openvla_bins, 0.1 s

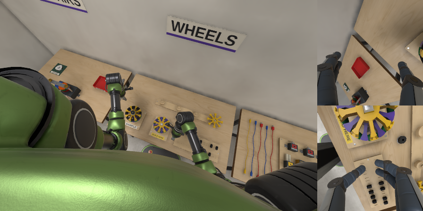R 123 197 897, 5 31 95, 50 -83 24, 21, tips 0 -19 145, 12 19 146, -12 19 146. L -264 -118 945, -8 -17 98, 12 98 18, 126, tips 0 75 145, 12 -74 147, -12 -74 147. Base. Camera 1034, 0 -40 -91

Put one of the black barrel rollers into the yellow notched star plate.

136 134 129 131 120 108 44 128 128 128 128 128 129 128 128 128 128 128 128 128 128 128 255 128 128 128 128 128 128 128 128 128 128 128 128
